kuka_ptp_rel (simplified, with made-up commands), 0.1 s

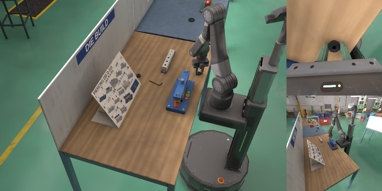R joints 40 33 121 0 26 -159, 252 -247 16, 0 0 -100, -87 -49 0, 31. Torso joints 475. Base. Camera 82 1444 1493, 24 -65 -72, -95 -32 -2

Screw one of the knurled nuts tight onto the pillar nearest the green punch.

GRIP(21.1)
